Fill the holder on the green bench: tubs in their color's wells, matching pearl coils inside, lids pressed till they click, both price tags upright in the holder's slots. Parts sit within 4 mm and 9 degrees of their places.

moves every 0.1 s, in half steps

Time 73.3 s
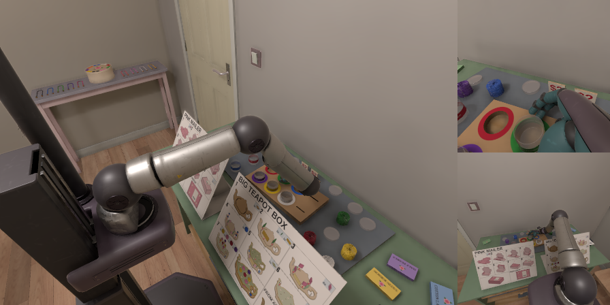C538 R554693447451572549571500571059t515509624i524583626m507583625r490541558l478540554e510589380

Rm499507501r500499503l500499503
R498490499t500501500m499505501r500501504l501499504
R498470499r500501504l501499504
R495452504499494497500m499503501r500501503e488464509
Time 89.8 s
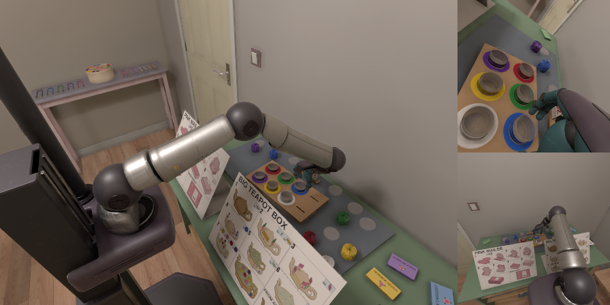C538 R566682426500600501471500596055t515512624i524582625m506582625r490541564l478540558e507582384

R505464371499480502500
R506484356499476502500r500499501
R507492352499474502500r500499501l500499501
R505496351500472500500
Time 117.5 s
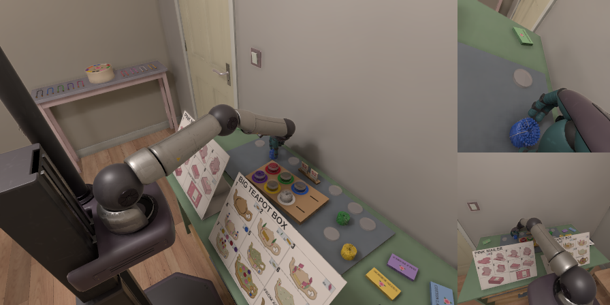C538 R546693492500600500494500600047t515517624i524579626m506578625r490540566l479539559e491599416

Rt500499500
Rt500504500i500494500m500495500
R498498496t500505500
Ri500493500m500495500l500500499
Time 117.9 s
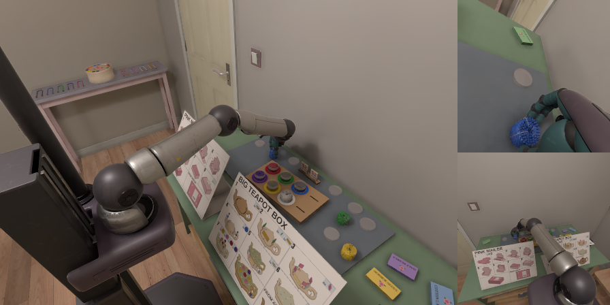C538 R546693492500600500494500600039t515519624i524574626m506574625r490541566l479539560e491599416

Rt500504500i500495500m500495500
Rt500502500i500497499m500499500
Rt501507499i499496499m500498499r500500498l501500499
Rt501512497i499494498m500497498r500500497l501500497
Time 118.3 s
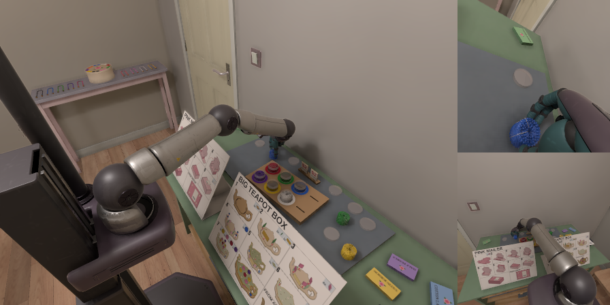C538 R546693492500600500494500600037t515520624i524572626m506572625r490541565l479539559e491599416

Rt501513497m500496498
R499494497t501513498i499491499m500494499r500500497l501500497
R499480497i499491499r500500497l501500498
R500458493l500500498
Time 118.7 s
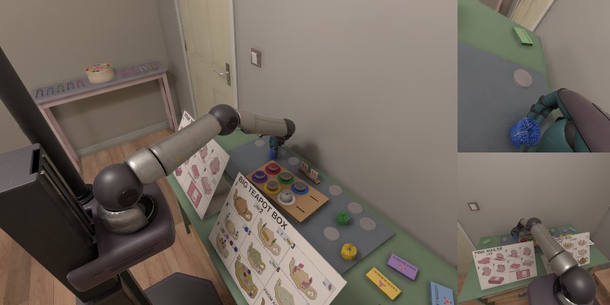C538 R546692492500600500494500600036t515521624i524572626m507571625r490541561l479539555e491599416

R507428476501502498500r500500497l500500498e491434495
R514408455500506500500
R525408424500508500500t501514497r500501497l500501498
R533422399500510500500t501512498i499493499m500497499l500501498
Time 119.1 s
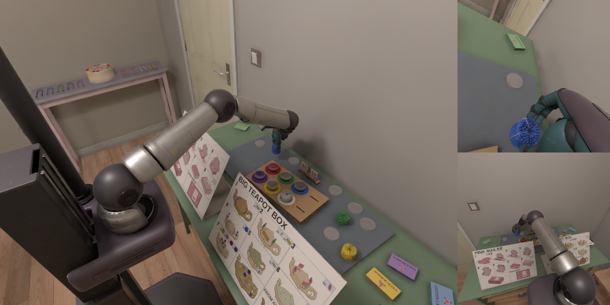C538 R549679484500600500497500600035t515521624i524572626m507571625r490541558l479540553e490586414

R539446379500512500500t501509498i499494498r500501498
R541464369500512500500r500501498l500501499
R543482365499512502500l500501499e524450438
R544492364499512502500i500494499r499501499e522462441
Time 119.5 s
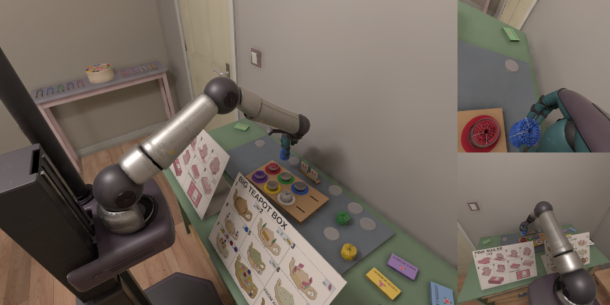C538 R555673463500600500504500600036t515520624i524572625m507571625r490542556l478541551e493572403

R544498364500512500500e525472440
R544502364500512500500e526478439
R541510369500512500500e530488439
R539516379500510500500e529498445
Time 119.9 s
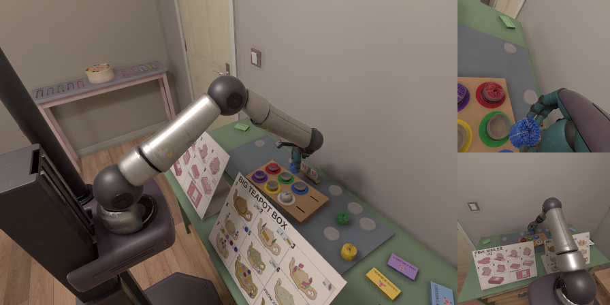C538 R563674442500600500511500599036t515520624i524572625m507571625r490542556l478541551e497568393

R530522407
R520524437500504500500
R509518468
hold
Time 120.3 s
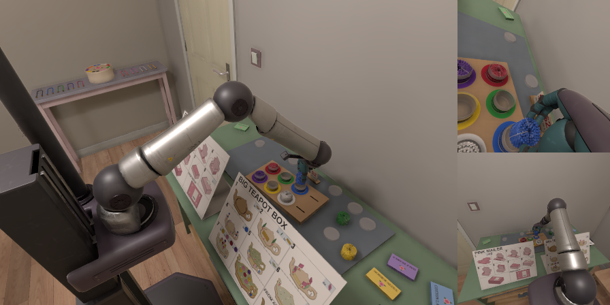C538 R566678432500600500513500599036t515520624i524572625m507571625r490542556l478541551e500569387

R500502496
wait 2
R498504499
R498510499
R498516499
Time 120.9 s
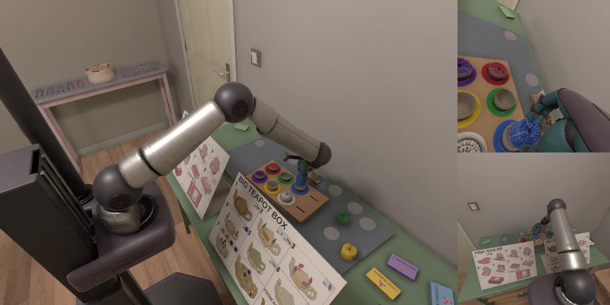C538 R566679431500600500513500599036t515520624i524572625m507571625r490542556l478541551e501570387

R498518499
R498520499
R498522499
R498524499
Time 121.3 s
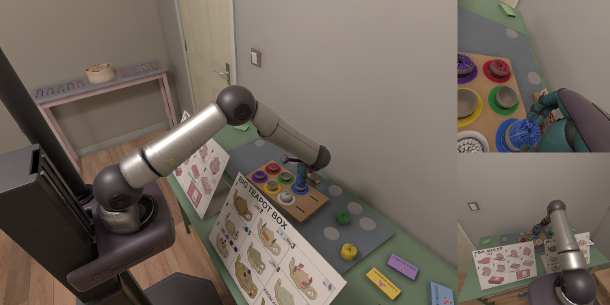C538 R566682432500600500513500599036t515520624i524572625m507571625r490542556l478541551e502572387

R499526497
R499524497
R499518497t501507499i499496499m500498499
Rt500503500i500499500m500499500
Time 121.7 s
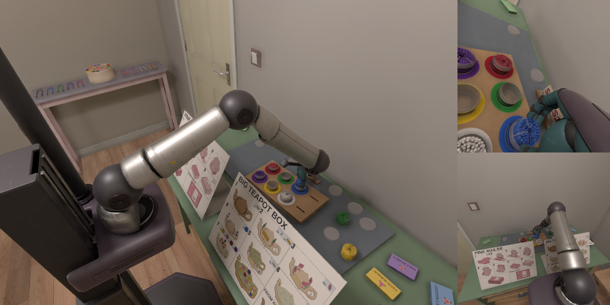C538 R566686431500600500513500599036t515520624i524572625m507571625r490542556l478541551e503575387

Rt500499500i500501500m500501500
R498500499t500497500i500503500m500503500
Rt500495500i500505500m500505500
Rt500494500i500507500m500508500r500500503l500500503
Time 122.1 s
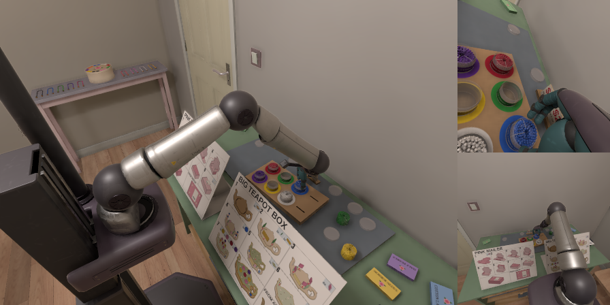C538 R566687431500600500513500599042t515517624i524575626m507574625r490542556l478541551e503575387

Rt500497500i500505500m500506500r500499504l500499503
Rr500500505l501498506
R499496497r500500504
R502482492r500500503l500500503
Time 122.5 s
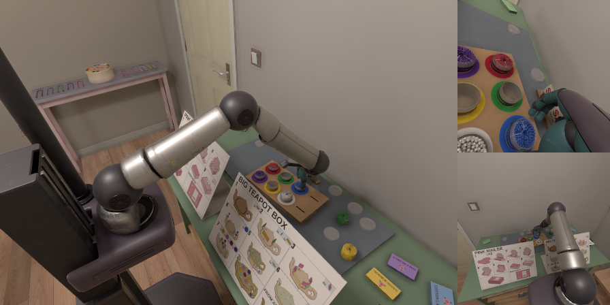C538 R566687432500600500513500599051t515514624i524580626m507580625r490542562l479539557e503575387

R511466481500502500500t500498500i499502500m500502500r500500502l500500502
R534460453500506500500r500500502
R559462425500510500500e512502470
R580476401500514500500r500499501l501500501e523522460
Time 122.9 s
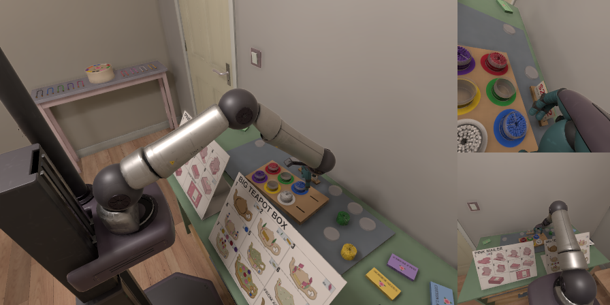C538 R570681426500600500516500599054t515512624i523581625m507582625r490542564l478539559e503573384

R589486389500518500500r500499501e531536453
R592496384500518500500e535548446
R590502383500518500500r500499501e538560441
R587514388500516500500e536574445
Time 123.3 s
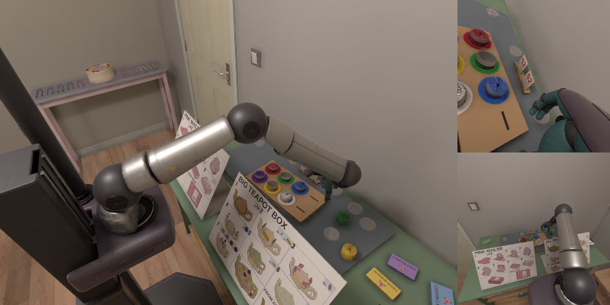C538 R585680408500600500525500597054t515512624i523582625m507582625r490541565l479539559e509580376

R579526398500516500500
R560534424
R537536452500508500500
R516526477
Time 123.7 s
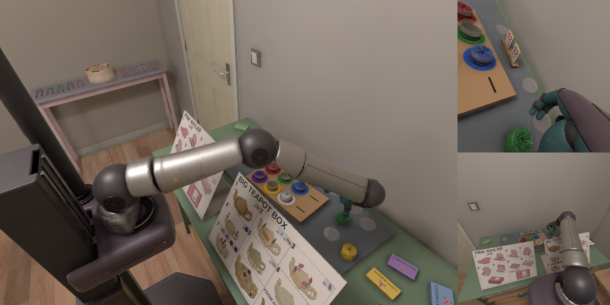C538 R596685393499600500532500595054t515512624i523582625m507582625r490540566l479539559e513592368

hold
hold
hold
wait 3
R496498502
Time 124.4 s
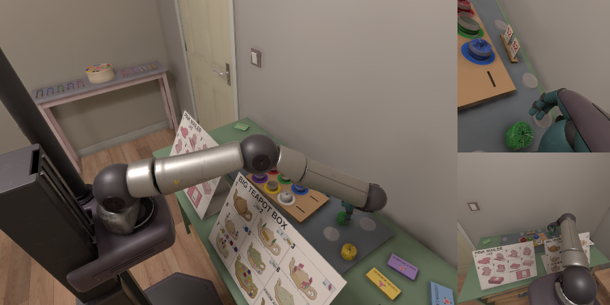C538 R597687392500600500533500594054t515512624i523582625m507582625r490540566l479539559e514594367

hold
hold
hold
hold
R498514499
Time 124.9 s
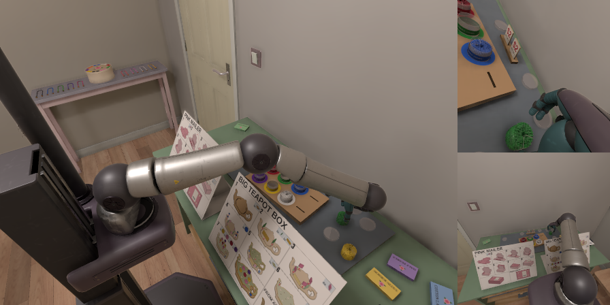C538 R597687393500600500533500594054t515512624i523582625m507582625r490540566l479539559e514594367

R499528497t500501500
R499536497t501505500i500498500m499498500
R498532499501500498500t500503500i500497500m500497500
R497522501t500505500m500498500
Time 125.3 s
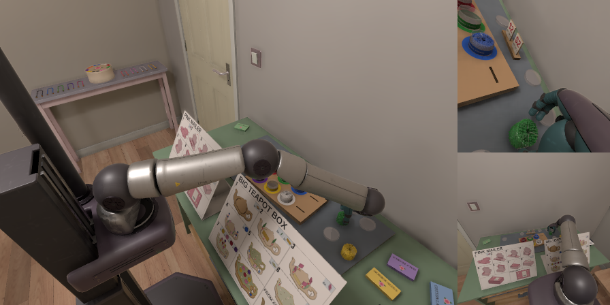C538 R597692392500600500533500594050t515515624i523580626m506580625r490540566l479539559e514598366

R497510501t500499500i501500500m500500501
Rt500499500i500499500m500499500
Rt500504500i500494500m500494500
Rt500507500i500489500m500489500
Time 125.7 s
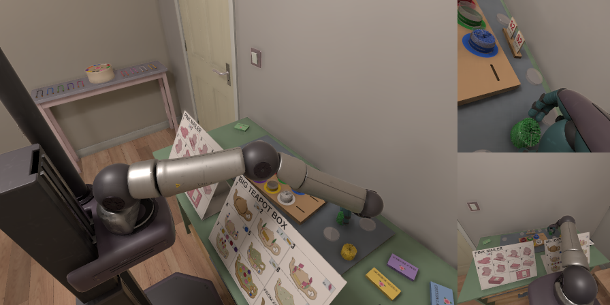C538 R597693393500600500533500594047t515516624i524578626m506578625r490540566l479539559e514599366

Rt500503500i500499500m500499500
Rt500507499i500498499m500498499r500500499l500500499
Rt501512498i499496499m500497498r500500497l500500497
Rt501513498i499494499m500494499
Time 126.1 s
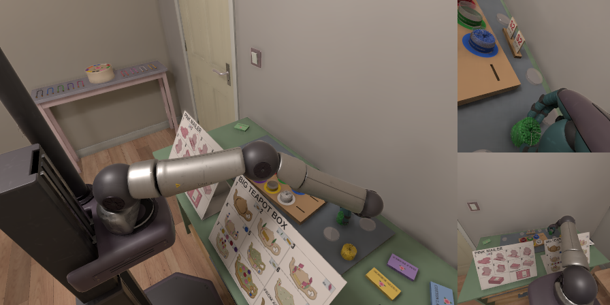C538 R597693393500600500533500594037t515522624i524574625m506574625r490540565l479539558e514599366

R498496499i499493499m500494499r500500497
R497480501t501509498r500500497l501501498
R496460502t500507499i500495499m500496499l501501498
R487432515r500500497l501501498
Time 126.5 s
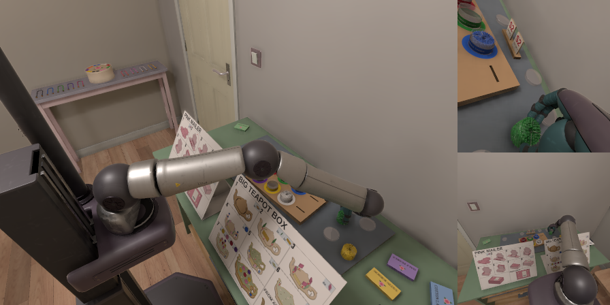C538 R597691393500600500533500594036t515522624i523573625m507573625r490540561l479540555e514597366

R474412529498498499500r500501497l500500498
R454410552500496500500l500500498
R438420573500494500500e461398552
R423442590t501509498r500501498l500501498
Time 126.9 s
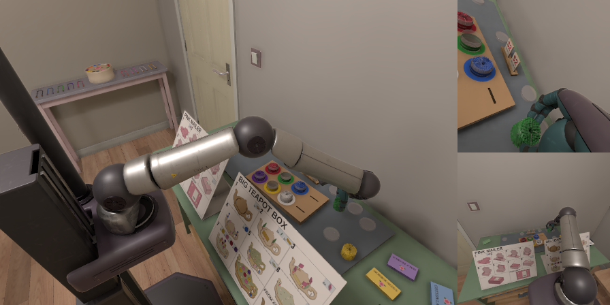C538 R592678400501600500531499595037t515521624i524573625m507573625r490541558l479540553e510582371

R417460597500494500500
R415478601
R414488603500494500500t501510498i499495499r500501499
R413496604499494502500t501508499
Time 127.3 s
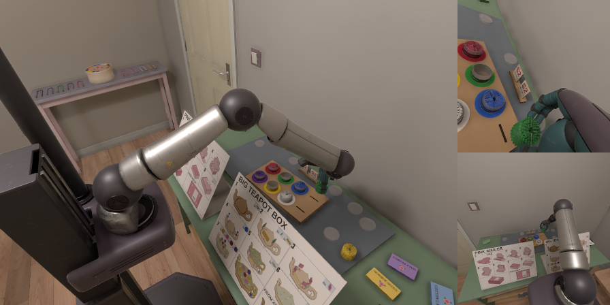C538 R579673416501600500529499596036t515522624i524573625m507573625r490542557l478541551e503569380

R411498603499494502500r499501499e459466555
R411502603500494500500e459472555
R412504602500494500500i500496500
R417510597
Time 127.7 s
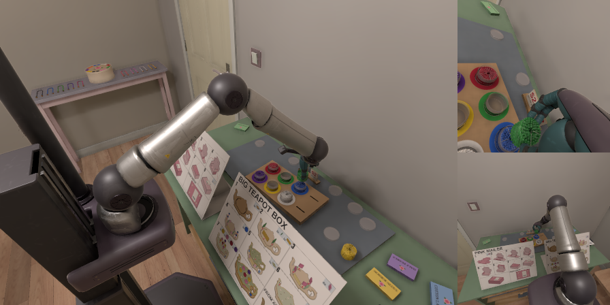C538 R564674433500600500525500597037t515521624i524573625m507573625r489542556l478541551e497564389

R426514589500496500500
R443522567
R462524543
R479518520
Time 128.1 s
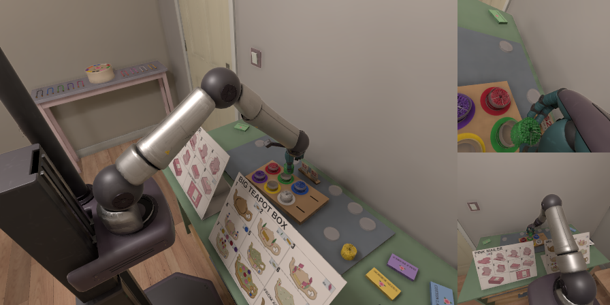C538 R555677446500600500524500597036t515521624i524573626m507573625r489542556l478541551e493563394

hold
hold
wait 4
R500498496
hold
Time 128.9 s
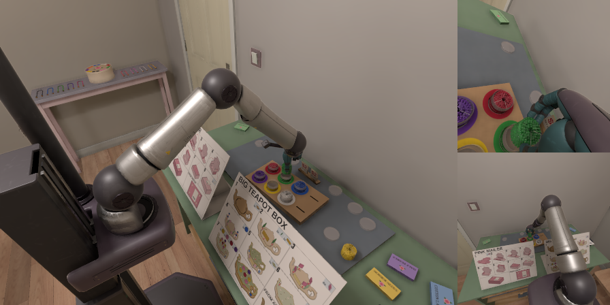C538 R553678447500600500524500597036t515521624i524573626m507573625r489542556l478541551e493564394

hold
hold
hold
R498504496
R498510496502500501500
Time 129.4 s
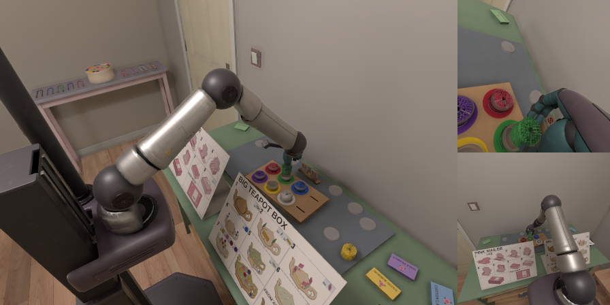C538 R553678447500600500524500597036t515521624i524573626m507573625r489542556l478541551e493564394

R498516496
R498518499
R498520499
R499522497
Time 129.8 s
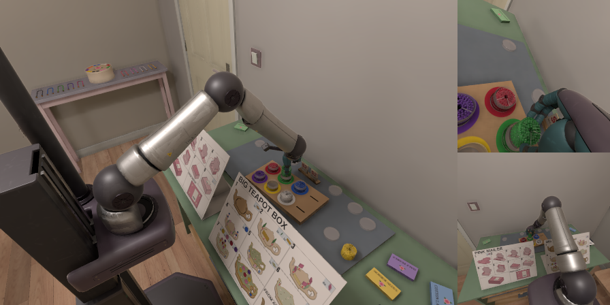C538 R553682447500600501524500597036t515521624i524573626m507573625r489542556l478541551e495566394

R498524496
R499526497
R499522497
R499518497t500506499i499496499m500498499
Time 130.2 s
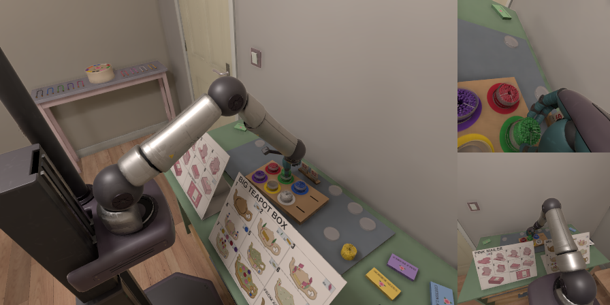C538 R553686447500600500524500597037t515521624i524573626m507573625r489542556l478541551e497569394

R498510499t500502500i500499500m500499500
R498504499t500499500i500501500m500501500
Rt500497500i500503500m500503500
Rt500495500i500505500m500506500
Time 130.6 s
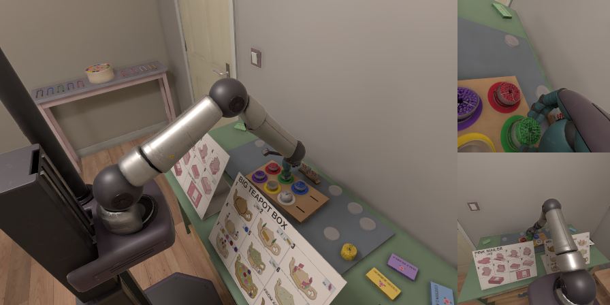C538 R553687447500600501524499597041t515519624i524575626m507574625r489542556l478541551e497569393

Rt500494500i500506500m500508501r500500503l500499502
Ri500504500m500505501r500499504l501498505
Rt500498500r500498507l500499504
R499496497m500499500r500500504
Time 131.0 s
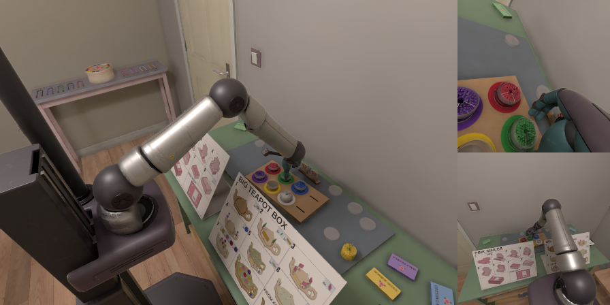C538 R553687447500600501524500597051t515514624i524580626m507581626r490541562l478540556e497570394

R501482491r500500503l500500502e492490507
R506468481t500498500i500502500m500501500r500500502e490482501
R520460449r500500502l501500502
R535466414i500501500r500500502
